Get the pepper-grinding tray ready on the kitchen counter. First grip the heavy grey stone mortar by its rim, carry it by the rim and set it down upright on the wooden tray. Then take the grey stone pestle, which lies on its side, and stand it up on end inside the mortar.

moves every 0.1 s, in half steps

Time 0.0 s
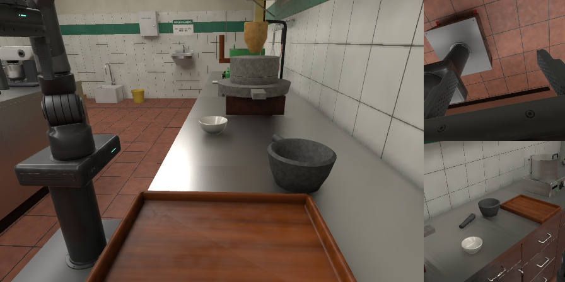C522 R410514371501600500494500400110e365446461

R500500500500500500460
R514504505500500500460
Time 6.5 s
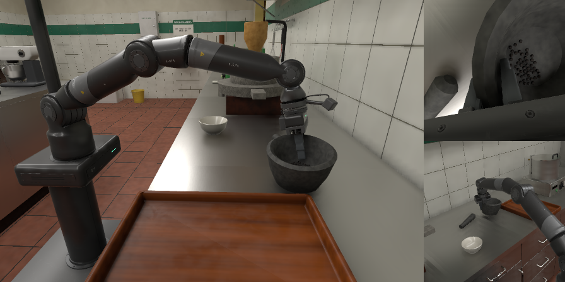C522 R561573409524596489460499408018e449505437

R496450492535502483500
R500452502537502483500
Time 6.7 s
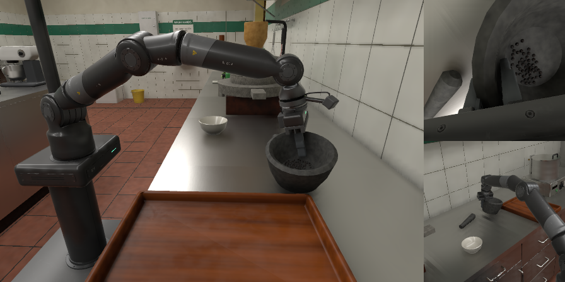C522 R560569407529596501460513409018e446503432

R506452512537502481500
R507454518539502482500
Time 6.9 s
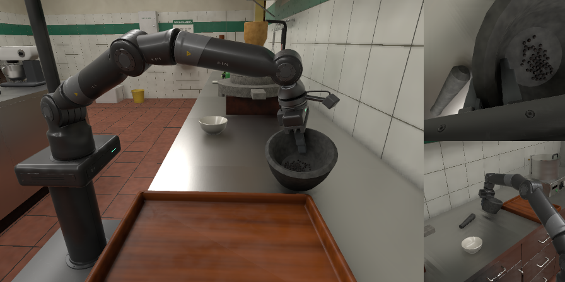C522 R560566408534593512461526412018e443503427

R507456516539502482500e474502451
R502452510537500483500
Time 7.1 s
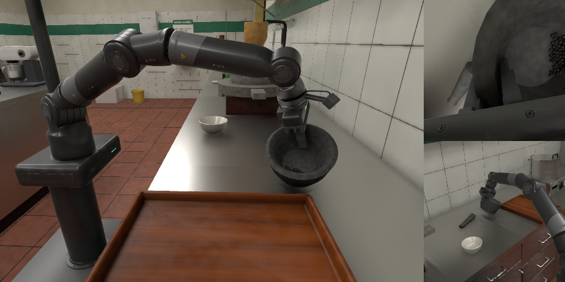C522 R561562410540588524462540417018e441503422

R498456502537500481500
R494464492535500483500
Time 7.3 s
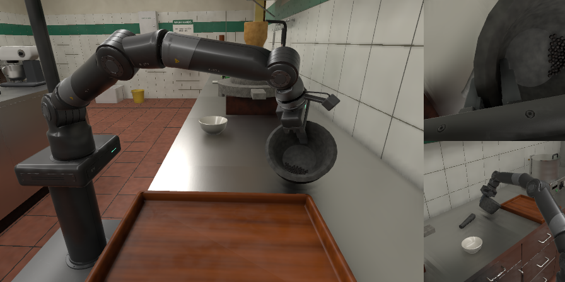C522 R561559410545581537465554423017e438504417

R491470482531502485500
R489472478527502487500
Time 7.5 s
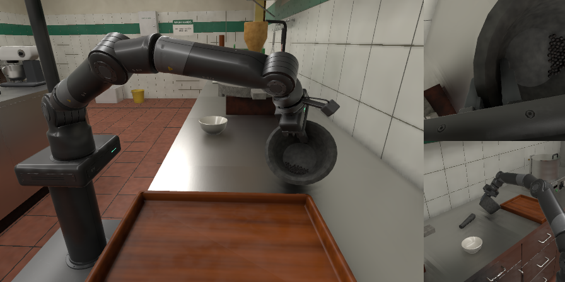C522 R560557408549574545468564430017e436506412

R489472478524500489500
R489472480516500493500
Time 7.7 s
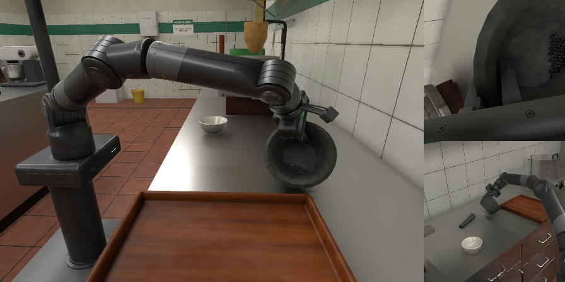C522 R560556406552567552471572437017e433508408

R491470486510500494500
R492468492502500496500
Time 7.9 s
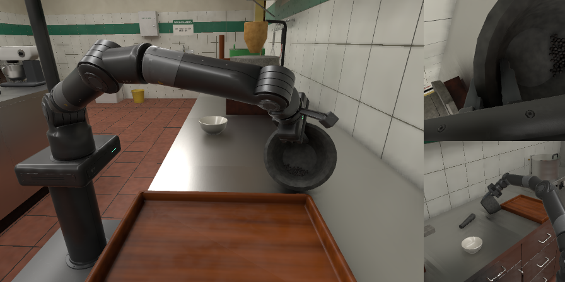C522 R559555405554563556473576441017e432510405

R494468494
hold
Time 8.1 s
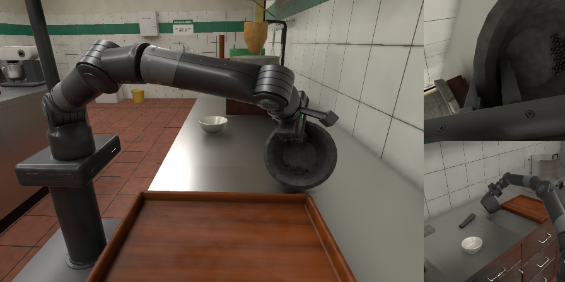C522 R559554405555562556473576441017e432510405

R496478496
hold
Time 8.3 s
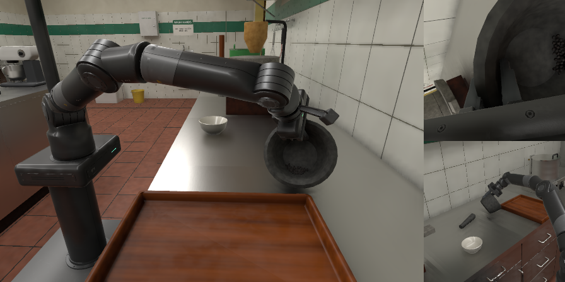C522 R559554405554562556473576441017e432510406

hold
hold
